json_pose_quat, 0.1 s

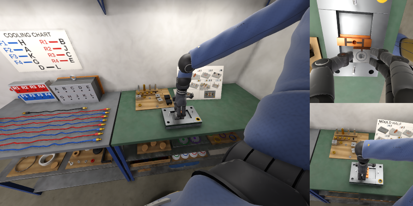R 513 -419 77, -3 1 -100, -94 35 3, 37, tips 0 -30 176, 15 29 178, -15 30 178. Base. Head -27 40. Camera 131 -46 610, 68 -34 -65, -45 -89 0
{"arm": {"position": [0.513, -0.419, 0.077], "rotation": [0.010, 0.572, -0.820, -0.012], "gripper": 0.037, "thumb": [0.000, -0.030, 0.176], "index": [0.015, 0.029, 0.178], "middle": [-0.015, 0.030, 0.178]}, "base": [0.000, 0.000, 0.000], "head": [-0.469, 0.698]}

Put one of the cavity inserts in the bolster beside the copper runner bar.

{"arm": {"position": [0.512, -0.419, 0.074], "gripper": 0.023, "thumb": [0.000, -0.004, 0.166], "index": [0.015, 0.007, 0.170], "middle": [-0.015, 0.007, 0.170]}}
